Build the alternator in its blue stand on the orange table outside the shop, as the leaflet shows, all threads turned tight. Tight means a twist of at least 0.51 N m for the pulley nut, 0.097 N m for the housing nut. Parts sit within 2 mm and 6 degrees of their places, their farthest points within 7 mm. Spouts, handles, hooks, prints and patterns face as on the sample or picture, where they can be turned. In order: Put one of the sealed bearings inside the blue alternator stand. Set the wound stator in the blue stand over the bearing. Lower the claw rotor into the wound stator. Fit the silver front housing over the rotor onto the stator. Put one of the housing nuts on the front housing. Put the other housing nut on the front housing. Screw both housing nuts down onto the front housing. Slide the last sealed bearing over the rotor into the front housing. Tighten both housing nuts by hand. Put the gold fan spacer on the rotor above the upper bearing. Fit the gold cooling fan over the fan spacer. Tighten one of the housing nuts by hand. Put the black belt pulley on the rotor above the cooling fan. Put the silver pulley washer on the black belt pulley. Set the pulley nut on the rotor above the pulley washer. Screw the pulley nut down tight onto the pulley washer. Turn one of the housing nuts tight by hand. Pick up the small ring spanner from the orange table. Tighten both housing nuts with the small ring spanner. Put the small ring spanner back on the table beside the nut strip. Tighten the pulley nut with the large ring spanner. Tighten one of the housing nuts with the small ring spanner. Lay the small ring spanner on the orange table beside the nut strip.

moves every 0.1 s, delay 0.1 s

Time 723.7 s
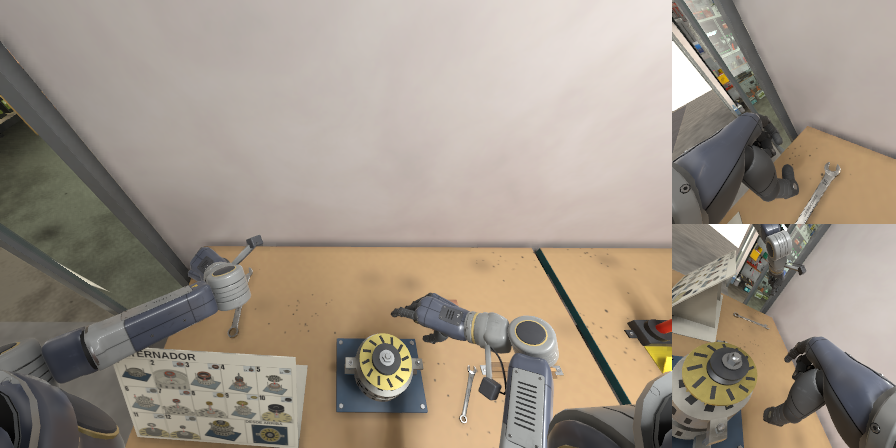C550 R544659305471594517419466548049t515502624i515588623m506544575r490540566l479539560e553631217 L425656344492593536583526451020t517478607i517429608m506457574r490460566l478461559e391602265 E500550

R492518531495496489500t501512484i501489486 L519497501497517503500e493486507
R492518530494496488500t501511487i501490491 L518496500497517503500e493484508
R492518529494496488500t501513493i501490498 L519496500497518503500
R492517527495496489500t501510498i501495500 L519496500497518503500
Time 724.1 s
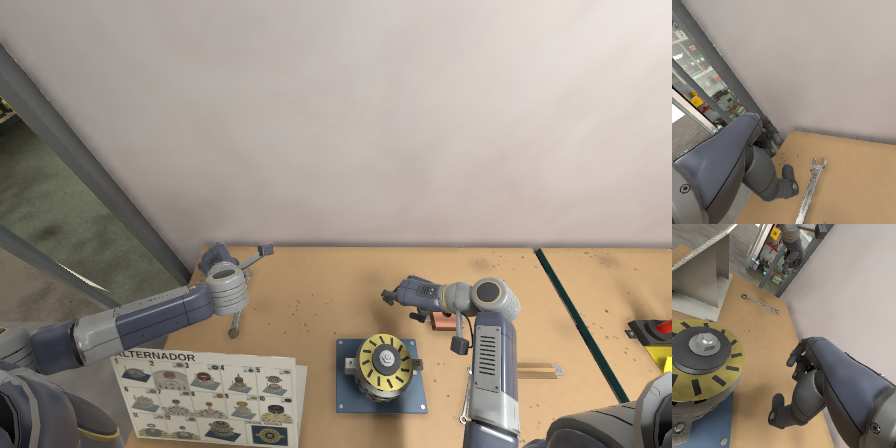C550 R541667318486599507412485545027t516517607i516574607m506544575r490540566l479539560e553634232 L433655344497594533566527430020t517478607i517429608m506457574r490460566l478461559e388597267 E500550

R494513521496497491500t501509499i500495500 L519497500496517503500
R496509515497498494500t500499500i500499500 L519496501496517503500
R498504507499499497500i501497499m500500498r500501498l500501498 L520496501497517503500e497483512
R500501501t500501500i500497500m501500500r500501500l500501500 L520496500497517503500e498482513
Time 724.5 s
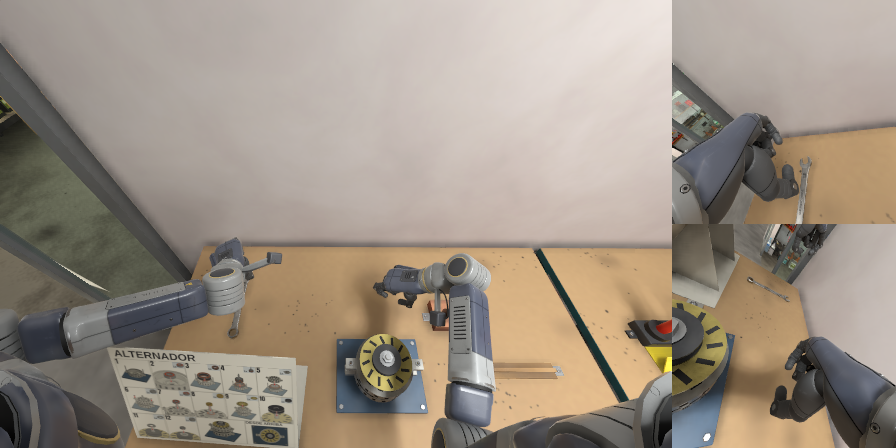C550 R539673327498600500409498542016t517525606i517568608m506544574r490540566l479539560e551635245 L442654344501596528544525414020t517478607i517429608m506457574r490460566l478461559e387591270 E500550

Rm500500501 L519496500497517503500e499482513
Rt501504500m500500501r500500501 L519496501497517503500
Rt500501500i500498500 L519497501497517503500
Rt500503499i501496499m500500497r500500497l501500498 L520496501497517503500
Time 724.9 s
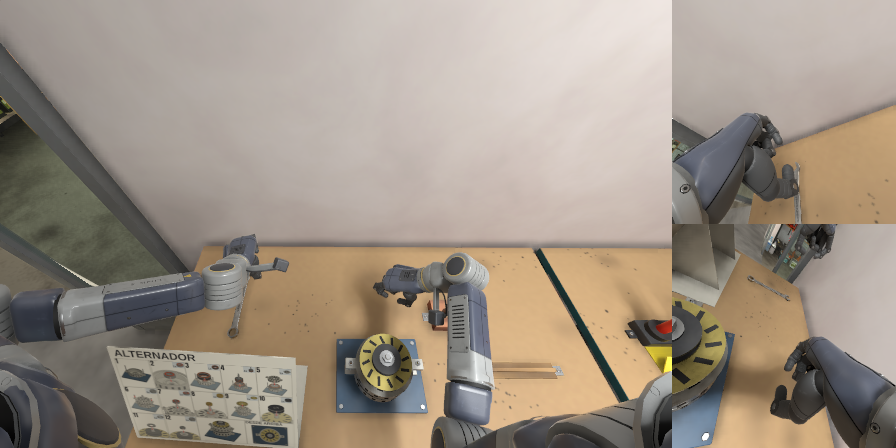C550 R539673327498600501409498541013t517527606i517566608m506544574r490541566l478540560e551635246 L450653345502597523519522404020t517478607i517429608m506457574r490460566l478461559e386583276 E500550

Rt500499500i500499500m500500499r500499500l501500500 L519496501496517503500
Rt500501500i500501500m500500501 L520496501496517502500e505478517
Rr500500501 L519496501497517502500e506475518
L518497501497516503500e507478517
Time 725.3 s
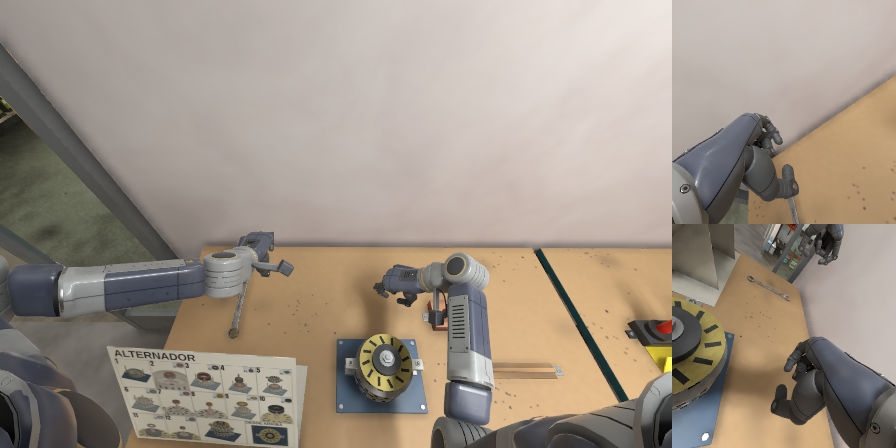C550 R539673327498600501409498541011t517528606i518565607m506543574r490540566l479539559e551635246 L459652345504598517493517402020t517478607i517429608m506457574r490460566l478461559e388575282 E500550

L515497501498513502500e507484513
L511498500499509501500
L505499499499505501500
hold
